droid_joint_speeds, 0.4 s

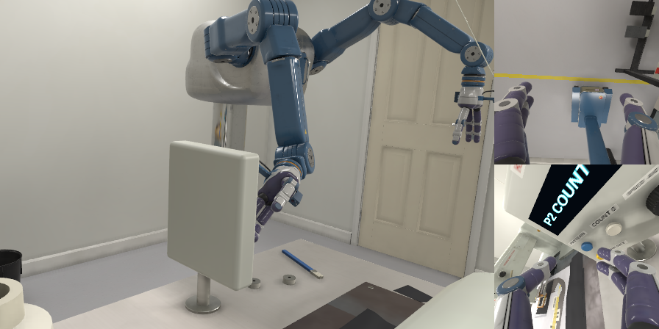R joints 101 22 83 -133 -64 -54, 603 -575 934, 41 -86 -30, -68 -7 -73, 60, tips 0 -39 146, 12 39 147, -12 38 147. L joints 124 0 68 0 -56 90, 659 226 1044, 0 0 -100, 0 -100 0, 126, tips 0 75 145, 12 -74 147, -12 -74 147. Torso joints 820. Camera 1045 -1087 1134, -68 72 -16, 72 69 5

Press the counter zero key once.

[0.05, 0.16, 0.12, -0.19, -0.06, 0.05, 0.52, 0.000, 0.000, 0.000, 0.000, 0.000, 0.000, 0.000, 0.000, 0.000, -0.01, 0.01, -0.01, 0.00, 0.00, 0.00, 0.00, 0.000, 0.000, 0.000, 0.000, 0.000, 0.000, 0.000, 0.000, 0.000, 0.000]
